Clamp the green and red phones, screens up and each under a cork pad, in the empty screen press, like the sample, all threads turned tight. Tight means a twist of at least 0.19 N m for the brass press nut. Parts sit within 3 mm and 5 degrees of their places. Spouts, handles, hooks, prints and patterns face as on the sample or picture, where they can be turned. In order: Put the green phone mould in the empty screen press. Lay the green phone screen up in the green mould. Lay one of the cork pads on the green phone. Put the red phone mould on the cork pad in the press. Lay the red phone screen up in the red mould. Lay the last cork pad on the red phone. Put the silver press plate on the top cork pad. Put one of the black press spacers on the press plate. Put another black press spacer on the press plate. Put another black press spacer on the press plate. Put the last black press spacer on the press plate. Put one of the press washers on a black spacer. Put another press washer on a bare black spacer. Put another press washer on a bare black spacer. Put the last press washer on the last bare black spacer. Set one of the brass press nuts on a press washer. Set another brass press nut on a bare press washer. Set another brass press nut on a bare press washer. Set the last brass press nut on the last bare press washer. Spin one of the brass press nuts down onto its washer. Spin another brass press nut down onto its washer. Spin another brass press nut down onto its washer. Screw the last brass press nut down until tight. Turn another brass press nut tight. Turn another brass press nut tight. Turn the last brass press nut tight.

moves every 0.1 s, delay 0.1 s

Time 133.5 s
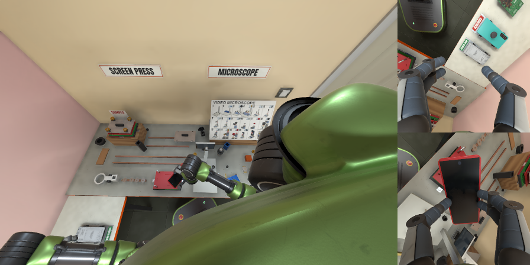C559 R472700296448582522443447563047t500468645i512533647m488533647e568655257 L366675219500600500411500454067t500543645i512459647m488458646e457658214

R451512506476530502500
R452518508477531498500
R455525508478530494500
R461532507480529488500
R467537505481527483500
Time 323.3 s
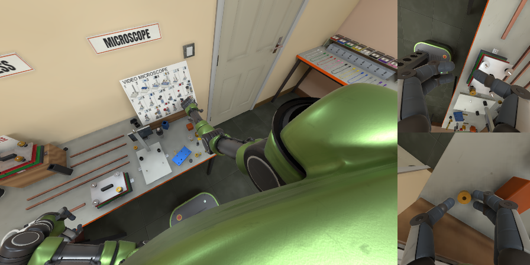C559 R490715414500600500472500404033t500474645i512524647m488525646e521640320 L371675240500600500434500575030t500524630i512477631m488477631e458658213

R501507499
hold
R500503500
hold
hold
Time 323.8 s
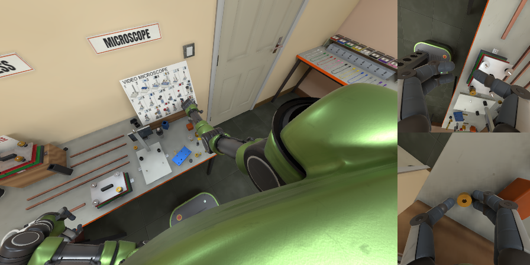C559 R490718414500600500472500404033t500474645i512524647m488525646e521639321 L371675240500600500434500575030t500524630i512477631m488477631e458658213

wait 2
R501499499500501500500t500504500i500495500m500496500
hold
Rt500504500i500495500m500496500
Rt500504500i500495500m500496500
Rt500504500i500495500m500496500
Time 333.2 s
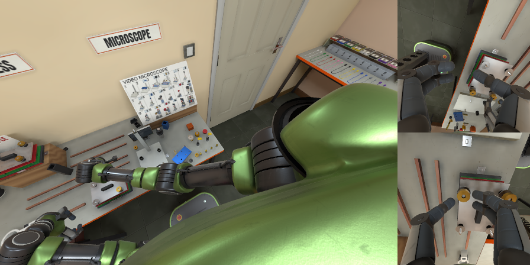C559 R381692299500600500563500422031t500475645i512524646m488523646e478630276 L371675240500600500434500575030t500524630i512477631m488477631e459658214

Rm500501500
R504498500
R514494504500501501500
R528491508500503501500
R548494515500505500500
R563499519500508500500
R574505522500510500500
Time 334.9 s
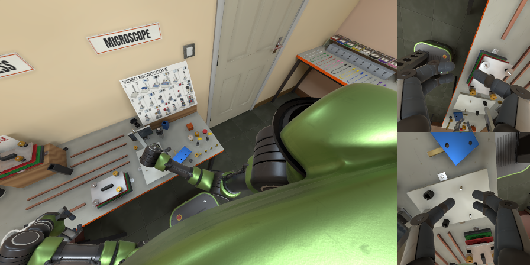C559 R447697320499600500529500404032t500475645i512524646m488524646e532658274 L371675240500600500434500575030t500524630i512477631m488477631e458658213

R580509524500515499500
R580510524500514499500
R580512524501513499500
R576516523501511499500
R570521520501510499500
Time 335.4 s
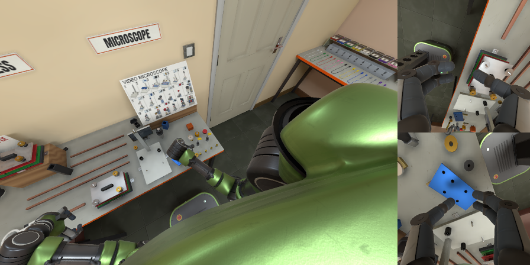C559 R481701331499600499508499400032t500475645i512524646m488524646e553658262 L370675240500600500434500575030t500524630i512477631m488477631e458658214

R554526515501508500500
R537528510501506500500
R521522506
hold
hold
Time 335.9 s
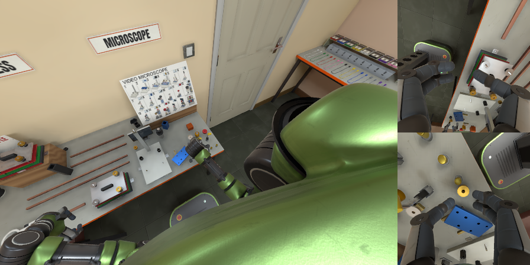C559 R498711336500600500498500400032t500475645i512524646m488524646e557657255 L370675240500600500434500575030t500524630i512477631m488477631e458658214

hold
R500500499500500500500
hold
R500500499
R500501499
R500503499
R501504499
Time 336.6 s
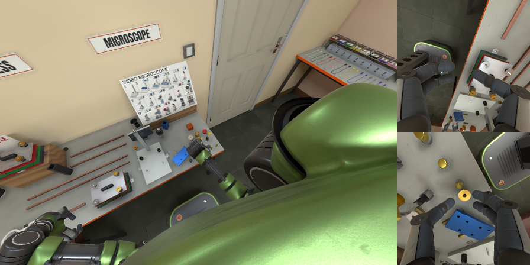C559 R499711336500600500498500400032t500475645i512524646m488524646e557657255 L370675240500600500434500575030t500524630i512477631m488477631e458658214

R501506499
R501506499
R501507500
R500506500
R500506500
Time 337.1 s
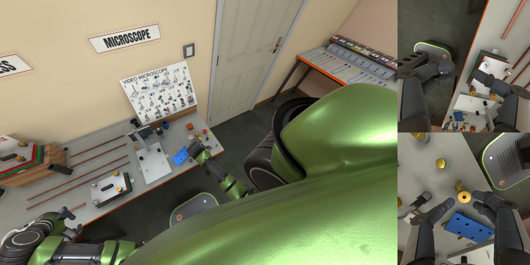C559 R499714336500600500498500400032t500475645i512524646m488524646e557657255 L370675240500600500434500575030t500524630i512477631m488477631e458658214

R500506499
R501507499
R501507499
R501506499
R501504500
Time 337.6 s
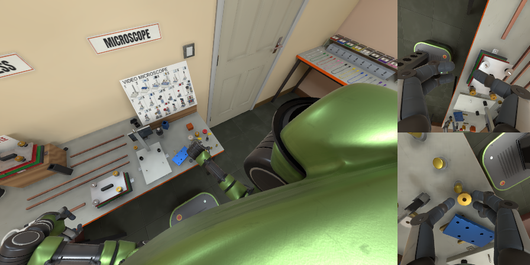C559 R499717336500600500498500400032t500475645i512524646m488524646e557657255 L370675240500600500434500575030t500524630i512477631m488477631e458658214

hold
R500501500
hold
hold
hold
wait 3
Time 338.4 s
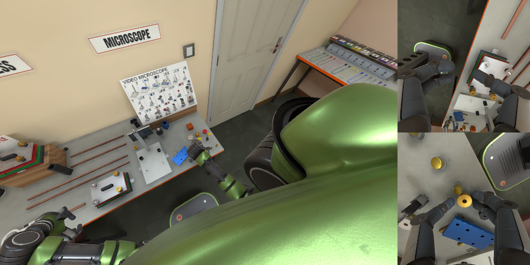C559 R498718336500600500498500400032t500475645i512524646m488524646e557657255 L370675240500600500434500575030t500524630i512477631m488477631e458658214

R500500499
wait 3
R501499500500501500500t500504500i500497500m500497500
Ri500496500
Rt500504500m500496500
Rt500504500i500496500m500497500
R500500499t500504500i500496500m500497500
Rt500504500m500497500
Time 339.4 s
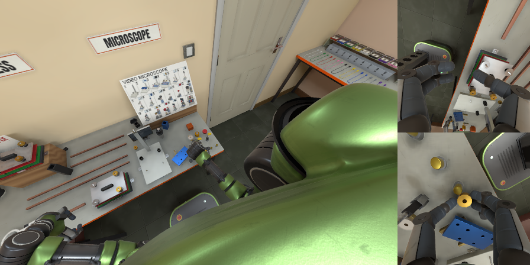C559 R499718336500600500497500400023t500480645i512520646m488520646e557657255 L370675240500600500434500575030t500524630i512477631m488477631e458658214

Rt500499500i500501500m500497500
Rt500499500m500497501
R501498499m500496501
R501496500m500496500
R501492500t500502499i500499500m500499499
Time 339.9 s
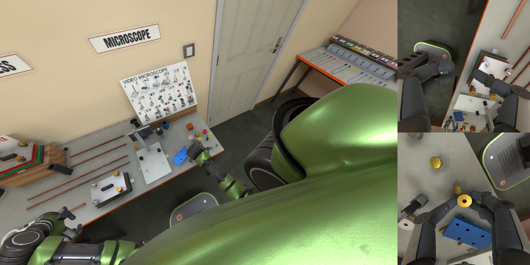C559 R498717336500600500497500400022t500480646i512520646m488517647e557657256 L370675240500600500434500575030t500524630i512477631m488477631e458658214

R501490500t500506498i500497499m500497498
R501491499t500507498i500496499
Rm500496499
Ri500495499m500495498
Rt500506498i500494499m500494498
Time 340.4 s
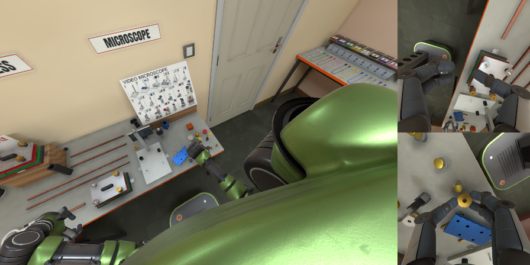C559 R499715336500600500497500400019t500482645i512519646m488517646e557657255 L370675240500600500434500575030t500524630i512477631m488477631e458658214

Rt500507498m500493498
Ri500494498
R499497499t500508498
R494486495
R485474490500501500500
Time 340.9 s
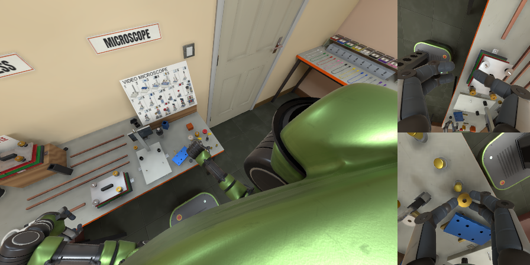C559 R499715336500600500497500400018t500482645i512519646m488516646e557657255 L370675240500600500434500575030t500524630i512477631m488477631e458658214

R469467479500502500500
R454467469
R443474461500502500500
R441483459500502500500t500509497i500492498m500492498
R449495464499502500500t500510496i500491497m500491497
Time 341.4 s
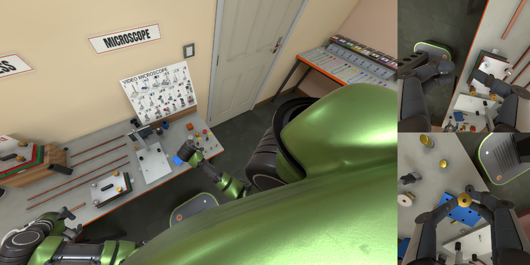C559 R486704328500600500496500400018t500482645i512519646m488516646e556658261 L370675240500600500434500575030t500524630i512477631m488477631e458658214

R461505472t500511496i500490497m500490497
R477507483
R489506491t500511496
Rt500507498i500494498m500494498
hold
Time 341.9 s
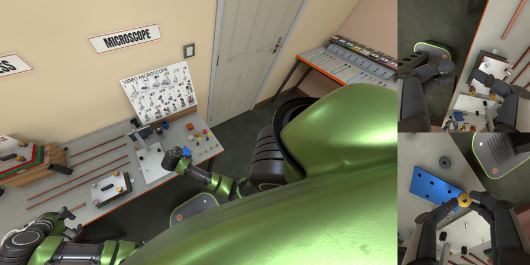C559 R471705318500600500494500400017t500482645i512519646m488515647e549659267 L371675240500600500434500575030t500524630i512477631m488477631e458658214

hold
Rt500508497
R501499500
R501495500e500496500 L501496499e500496500
R501489500e500490500 L501490499e500490500
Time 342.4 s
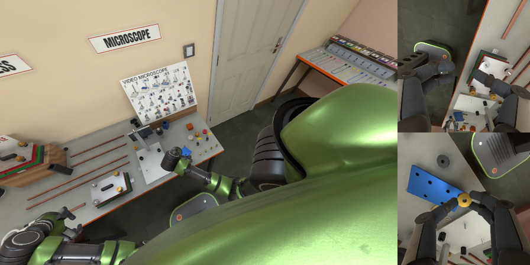C559 R471705318500600499494499400018t500482645i512519646m488516647e549659267 L370675240500600500434500575030t500524630i512477631m488477631e458658214

R501481499e500482500 L501481499e500482500
R501473499e500476500 L501473499e499476500
R501466499e499473500 L501466499e497473500
R501466499e499472500 L501466499e497472500
R501468499e499472500 L501468500e498472500
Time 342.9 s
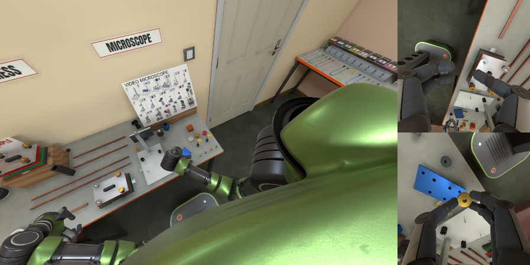C559 R471703318500600499494499400018t500482645i512519646m488516647e549658267 L370674240500600500434500575030t500524630i512477631m488477631e457657214

R501471499e500472500 L501470500e499472500
R501471500e500472500 L501471500e500472500
R501471500e500472500 L501471499e500472500
R501471500e500472500 L501471499e500472500
R501472499e500472500 L501472499e500472500
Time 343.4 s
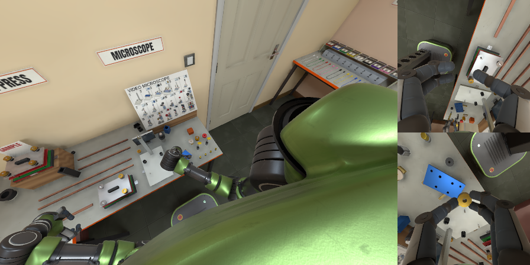C559 R471703318500600499494499400018t500482645i512519646m488516647e549658267 L370673240500600500434500575030t500524630i512477631m488477631e457657214

R501472499e500472500 L501472499e500472500
R501473499e500472500 L501473499e501472500
R501473499e500472500 L501472499e501472500
R501474499e500472500 L502474499e502471500
R501478499e501472500 L502478500e504472499
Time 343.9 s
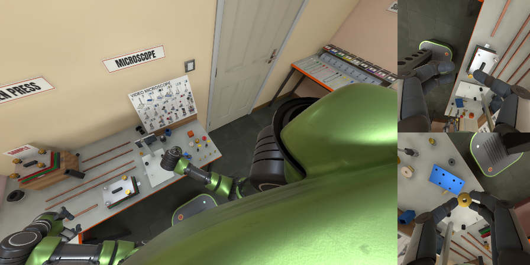C559 R471703318500600499494499400018t500482645i512519646m488516647e549658267 L370674240500600500434500575030t500524630i512477631m488477631e457657214

R501485500e501480500 L501486500e504479499
L501492499
R501497500 L501497499
L501498499
hold
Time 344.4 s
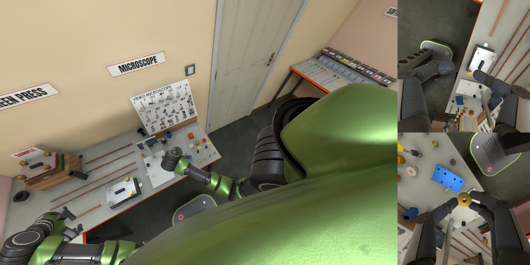C559 R471705318500600499494499400018t500482645i512519646m488516647e549659267 L371676240500600500434500575030t500524630i512477631m488477631e458658214

hold
B501501502
B505505510
B512511523
B520519538
B526526552
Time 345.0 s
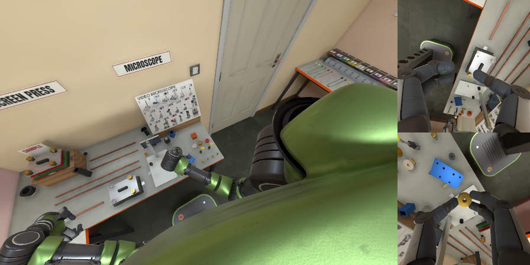C559 R470704318499600500494500400018t500482645i512519646m488516647e548659267 L369675240500600500434499575030t500524630i512477631m488477631e457658214

B531533563
R495500500 B535537570
B537539574
B537539576
B535538574
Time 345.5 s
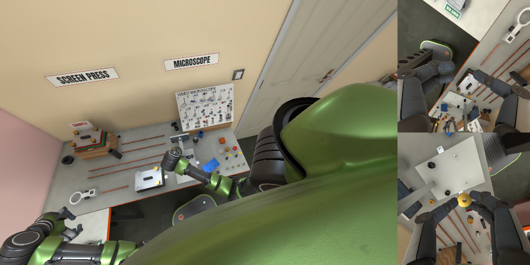C559 R471705317500600499494499400018t500482645i512519646m488516647e553659264 L371676240500600500434500575030t500524630i512477631m488477631e461658213

B532535568
B528530559
B524524548
B518517535
B510510520
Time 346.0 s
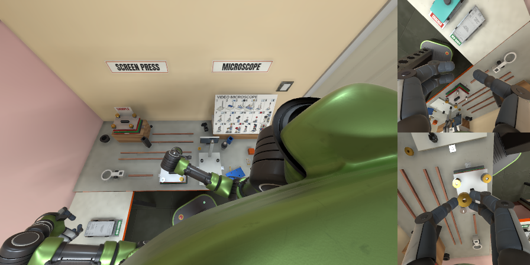C559 R472705317500600500494500400018t500482645i512519646m488516647e551659267 L372676240501600500434500575030t500524630i512477631m488477631e460658213

hold
hold
hold
hold
hold
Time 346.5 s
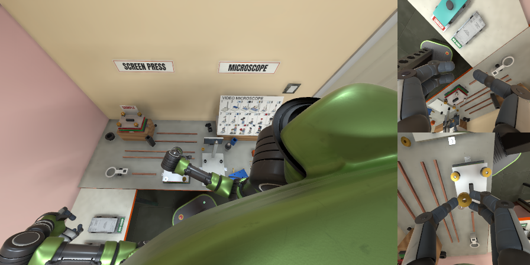C559 R471704318500600500494500400018t500482645i512519646m488516647e548659267 L370675240500600500434500575030t500524630i512477631m488477631e457658214

hold
hold
hold
hold
hold
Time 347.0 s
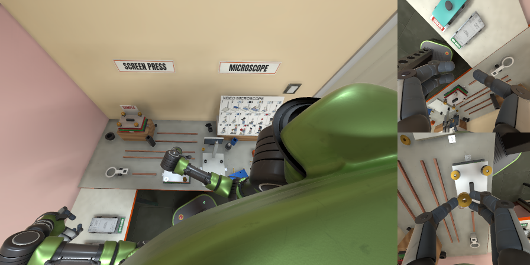C559 R471705318500600499494499400018t500482645i512519646m488516647e550659267 L371676240500600500434500575030t500524630i512477631m488477631e459658213

R491507492500501500500
R477516484500503499500
R461527474499505499500 L500500500
R451534466499507498500t500507498i500493498
R447538462499508498500i500492497m500493497
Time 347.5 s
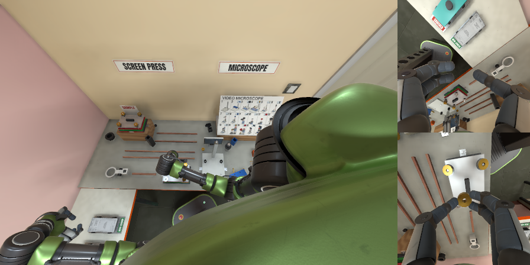C559 R464710313501600499491499400018t500482645i512519646m488516647e545659269 L370675240500600500434500575030t500524630i512477631m488477631e458658213

R448538463499508498500t500509497i500491497m500492497
R458536469499506499500t500510496i500490497m500491497
R469531476499504500500t500511496m500491497
R483521485
hold
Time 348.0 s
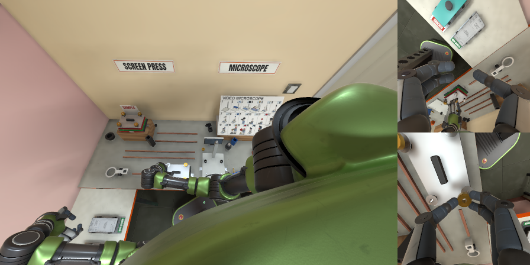C559 R446725300503600498482499402017t500482645i512518646m488515646e526657272 L371676240500600500434500575030t500524630i512477631m488477631e459658214

R498504498500501500500
Rt500507498i500493498m500494498
R501499500
hold
hold
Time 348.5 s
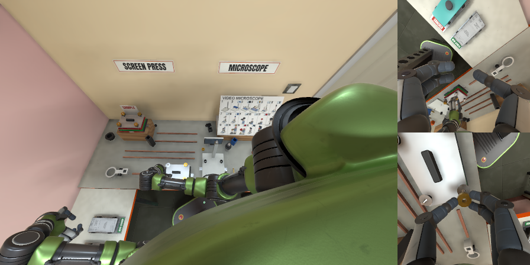C559 R445726300503600498481499402018t500482645i512518646m488515646e524656272 L371675240500600500434500575030t500524630i512477631m488477631e458658214

R503501499499500500500
R504503500
R505504500
R505505500499500499500
R504505500
R502506500499500500500
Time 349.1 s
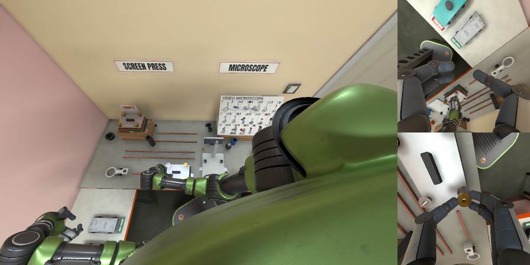C559 R446727300504600497481498402018t500482645i512518646m488515646e525657272 L371675240500600500434500575030t500524630i512477631m488477631e458658214

R501506500
R501506499
R501506499
R501507499
R501507500
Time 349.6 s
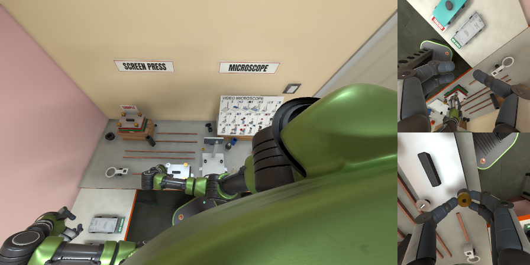C559 R446730300504600496481497402018t500482645i512518646m488515646e524657272 L371675240500600500434500575030t500524630i512477631m488477631e458658214

R501506500
R501504500
hold
R501499499t500510496i500492497m500493497
hold
hold
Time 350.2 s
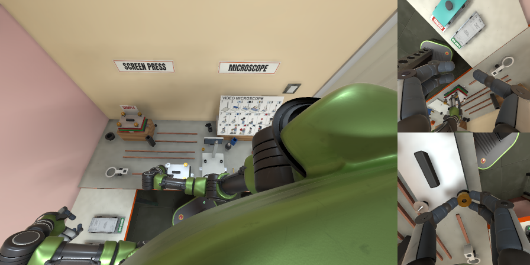C559 R446732300504600496481497402017t500482645i512518646m488515646e524656272 L370675240500600500434500575030t500524630i512477631m488477631e458658214

hold
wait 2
Rt500505498i500496499m500496499
R501498500t500501500i500499500m500499500
Rt500499500i500501500m500501500
Rt500498500i500503500m500503500
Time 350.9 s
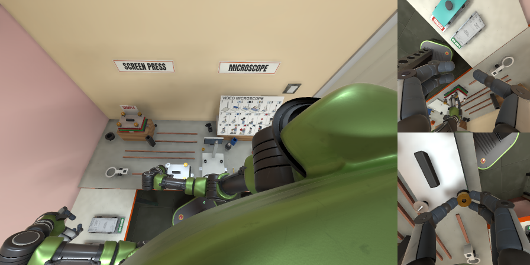C559 R446732300504600496481497402019t500481645i512518646m488516646e524656272 L371675240500600500434500575030t500524630i512477631m488477631e458658214

R501496500t500497500i500504500m500504500
R501493500t500496500i500505500m500507500
R502488499t500496500
R502486499i500502501
R502488499
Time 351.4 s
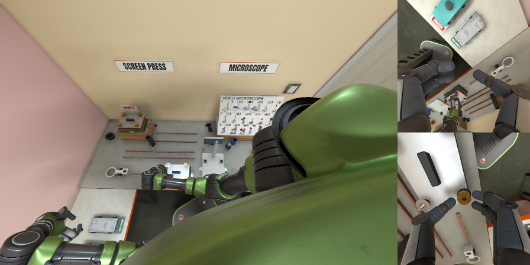C559 R446729300504600496481497402031t500476645i512524646m488523646e525657272 L371676240500600500434500575030t500524630i512477631m488477631e458658214

Rm500501500
hold
hold
hold
R508488506500503500500t500499500m500501500
R516478515501508500500
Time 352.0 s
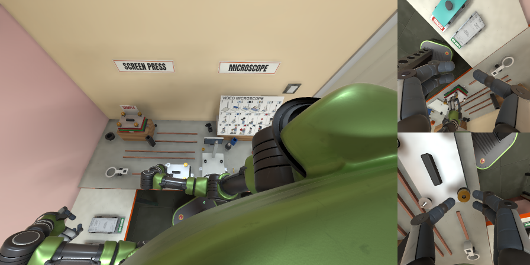C559 R446727300504600496481497402032t500475645i512524647m488524647e525657272 L371676240500600500434500575030t500524630i512477631m488477631e458658214

R531475529501515500500
R545480542501521500500
R556489552502527499500
R561496556502531499500
R563501558502534499500
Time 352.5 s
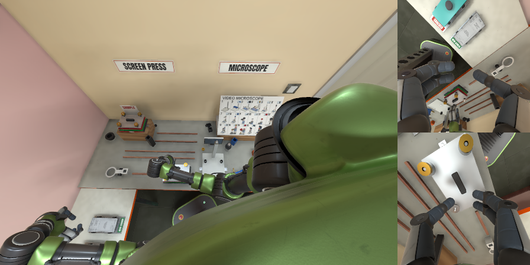C559 R460720313503600496458498409033t500474645i512524647m488525647e532658273 L371675240500600500434500575030t500524630i512477631m488477631e458658214

R564503558502537500500
R563505559503539500500
R563508558503540500500
R563513558503540499500
R562517558502539499500
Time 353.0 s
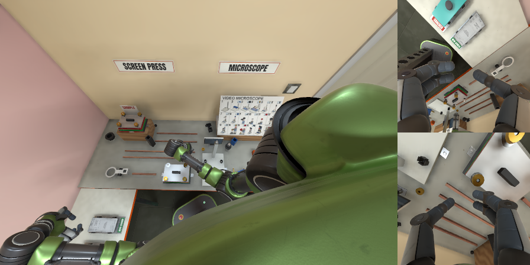C559 R486722338501600497417499445033t500474645i512524647m488525647e537658275 L370675240500600500434500575030t500524630i512477631m488477631e458658214

R561524557502537499500
R558530554502535500500
R552541547502532500500
R543548539502528500500
R530550527502521500500
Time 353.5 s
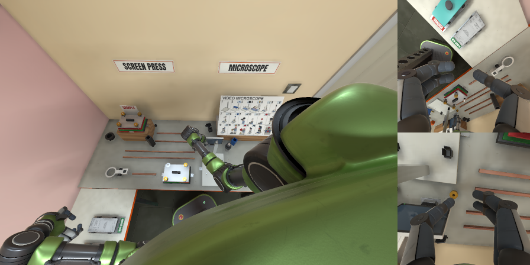C559 R506733357500600499401500484033t500474645i512524647m488525647e535657283 L370675240500600500434500575030t500524630i512477631m488477631e458658213

R518544516501515500500
R509530507
hold
hold
hold
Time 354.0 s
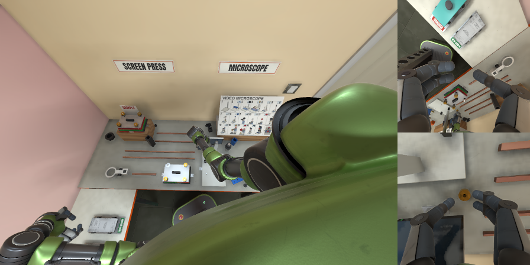C559 R512747362500600499400500501033t500474645i512524647m488525647e531654293 L371675240500600500434500575030t500524630i512477631m488477631e458658213

hold
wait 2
R501501500
R501502501501501500500
R501503501
R500503500
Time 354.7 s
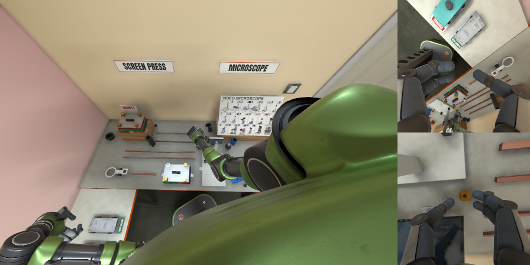C559 R512747363500600500400500502033t500474645i512524647m488525647e531654294 L371675240500600500434500575030t500524630i512477631m488477631e458658213

R500504500
R500505499
R500506500
R501507499
R501506499
